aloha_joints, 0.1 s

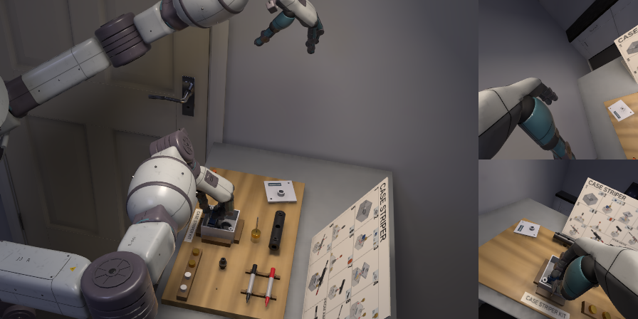R joints 139 34 -97 114 68 -83 106, 730 -3 91, -4 20 -98, 93 -34 -11, 5, tips 21 44 153, 33 70 154, 9 71 154. L joints 149 12 -67 37 53 -105 9, 938 195 478, -16 34 -93, -99 -4 15, 119, tips 21 14 152, 30 -130 154, 6 -130 154. Torso joints 294. Base. Camera 548 -1090 1157, 17 76 -63, 98 -17 6
[2.608, 0.204, -1.165, 0.653, 0.923, -1.836, 0.161, 1.00, 0.021, 0.014, 0.152, 0.030, -0.130, 0.154, 0.006, -0.130, 0.154, 2.426, 0.598, -1.700, 1.986, 1.191, -1.448, 1.846, 0.05, 0.021, 0.044, 0.153, 0.033, 0.070, 0.154, 0.009, 0.071, 0.154, 0.294, 0.000, 0.000, 0.000]

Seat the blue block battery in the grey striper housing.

[2.608, 0.200, -1.166, 0.642, 0.922, -1.832, 0.156, 1.00, 0.021, 0.013, 0.152, 0.030, -0.130, 0.154, 0.006, -0.130, 0.154, 2.416, 0.595, -1.703, 1.973, 1.193, -1.442, 1.840, 0.08, 0.021, 0.044, 0.153, 0.035, 0.079, 0.157, 0.009, 0.072, 0.155, 0.293, 0.000, 0.000, 0.000]
